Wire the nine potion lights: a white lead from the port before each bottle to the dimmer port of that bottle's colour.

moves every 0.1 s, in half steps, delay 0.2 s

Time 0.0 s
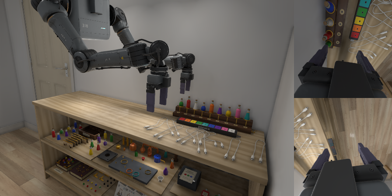C516 R509559417500600500448500415094e430518457 L565572541500600500448500415094e488526574

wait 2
R501502494498502497500
R501506487494508495500
R500512480490512493500
R503514473487516489500
R505516469487518485500
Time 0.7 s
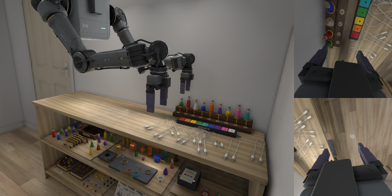C516 R509559416502600498445499416094e429519456 L565572540500600500448500415094e488526574

R506518467484520482500
R504522468484522477500e458516476
R503522473485522472500e451516473
R503526480489522468500e444518474
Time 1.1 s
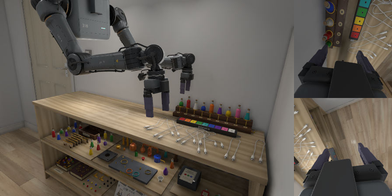C516 R510563409511598486434497425094e423522453 L565572540500600500448500415094e488526574

R503528493496520466500e439518473
R500530507500516466500e436516472
R493536525508514467500e429514472
R484544546518510467500e426510472
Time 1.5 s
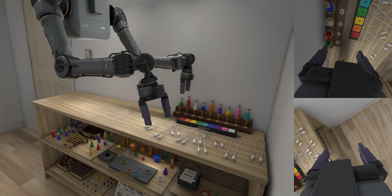C516 R511568405530592475423507436094e411526447 L565572541500600500448500415094e488526574

R473548566528508470500e423506472
R460552585537506476500e420500471
R445558601544502483500e421494473
R424560614550502491500e421490473
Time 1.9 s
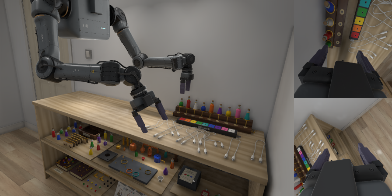C516 R508577414549585482423533446094e395528441 L565572540500600500448500415094e488526574

R405558625557502501500e423486474
R388552629561502510500e428482475
R376544629563504519500e431478476
R362534623563506526500e436476477
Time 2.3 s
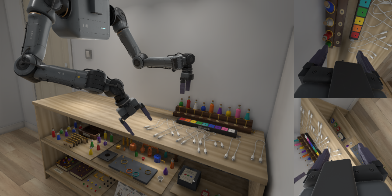C516 R492590439555583512424556465094e377526435 L565572541500600500448500415094e488526574

R356522618561506533500e442474478
R355510607557504538500e449472480
R361500595551504540500e457472484
R371492580545506539500e462474485
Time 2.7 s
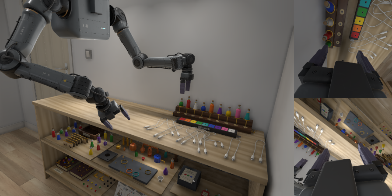C516 R462598467542578547413550495094e363521430 L565572541500600500448500415094e488526574

R386486567540506538500e468478486
R401482554533504536500e476482487
R421482542525502529500e481484491
R441484530519502523500e487488495
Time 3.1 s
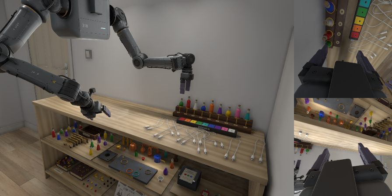C516 R433596485523566571403521512094e353515427 L565572540500600500448500415094e488526574

R461488518512500516500e493492497
R481494508e499496498
R497498502501500502500
hold
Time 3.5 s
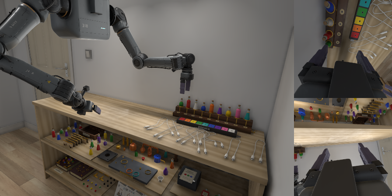C516 R419593492513558580401501515094e350512426 L565572541500600500448500415094e488526574

hold
hold
hold
B501496504
B502487511
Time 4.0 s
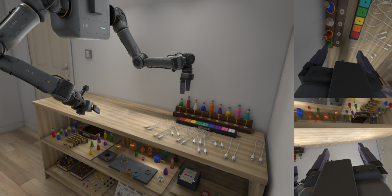C516 R419593493512558581401500515094e350512426 L565572540500600500448500415094e488525574

B504477519
B505469527
B507461535
B509453542
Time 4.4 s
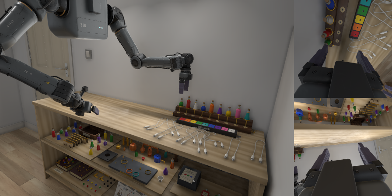C516 R418593487509558581401500511094e351512419 L562572541500600500451500413094e485525572

B511446548
R500500497 B512441552
B512438555
B513435557
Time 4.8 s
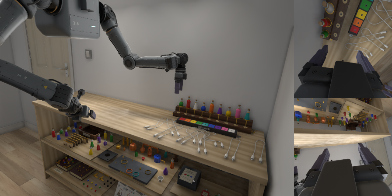C516 R418593469498558582400500498094e360512394 L553572541500600500464500407094e473525563

B513434558
B514435558
B513437557
B512440554
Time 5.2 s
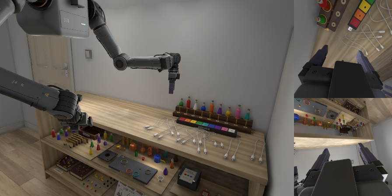C516 R421593444484558580402500480094e376512361 L541572539500600500481500402094e459526547

B511444549
B510450544
B508457539
B506465532
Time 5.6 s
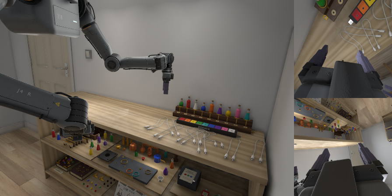C516 R427593423471558576406500465094e398512333 L530572536500600500497500400094e448526530

B505473524
B503482516
B501491507
B501497503
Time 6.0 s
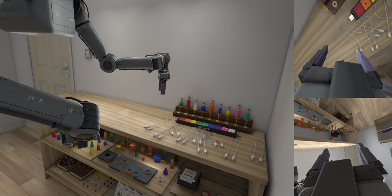C516 R432593411464558573410500456094e413512318 L525572534500600500506500400094e443525519

B502499506
B504497513
B506494520
B508492526
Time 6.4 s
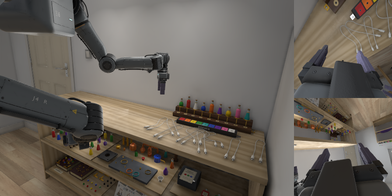C516 R434593411463558573411500454094e416512316 L524572535500600500508500400094e442525517

B510491532
B512489538
B514488543
B515486548
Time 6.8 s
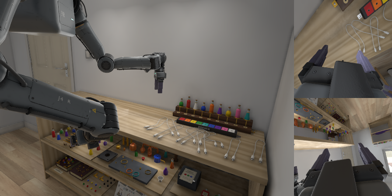C516 R440593411457558569415500447094e429512315 L519572543500600500516500401094e439525518

B517485553
B519484558
B520483562
B521482567
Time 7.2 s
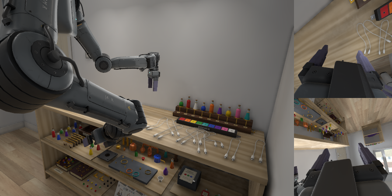C516 R451593413446558562424500435094e454512316 L509572555500600500531500405094e434525518

B523481570
B524481573
B524480576
B525479579
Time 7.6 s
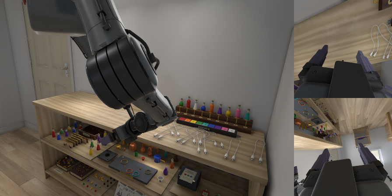C516 R466593418435558549440500420094e488512324 L493572569500600500550500414094e428525518

B526478580
B527478582
B527478583
B527478583
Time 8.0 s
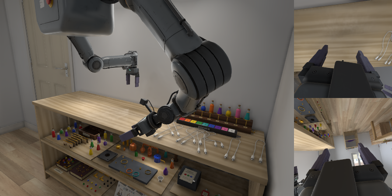C516 R481593428425558532461500408094e524512342 L470572581500600500570500428094e420525516

B527478583
B527478583
B527478582
B527478581
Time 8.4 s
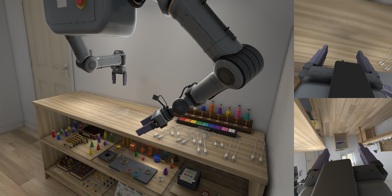C516 R494593442419558512486500401094e558512370 L444572588500600500586500449094e412525511

B526479579
B525480577
B524480574
B523481570
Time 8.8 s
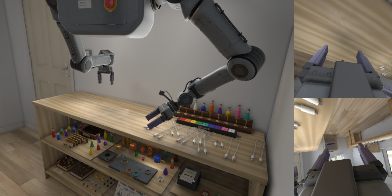C516 R502593459419558491511500401094e583512405 L419572587500600500596500471094e406525505

B521482567
B520483564
B519484559
B517485554
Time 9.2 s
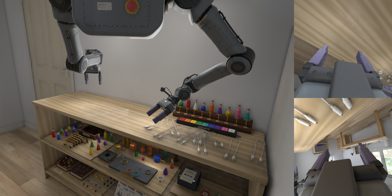C516 R506593474423558474532500405094e596512440 L397572582500600500600500493094e402525499

B516486550
B514488544
B512489538
B510491533
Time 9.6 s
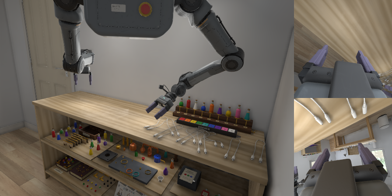C516 R507593485427558463545500411094e602512468 L383572576500600500600500507094e400525494

B509492528
B507494521
B504496515
B502498509
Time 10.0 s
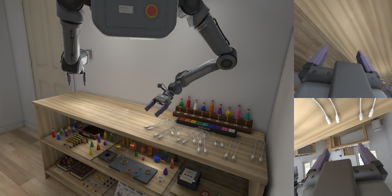C516 R506593494432558455555500417094e602512486 L373572570500600500598500519094e400525490

hold
hold
hold
hold
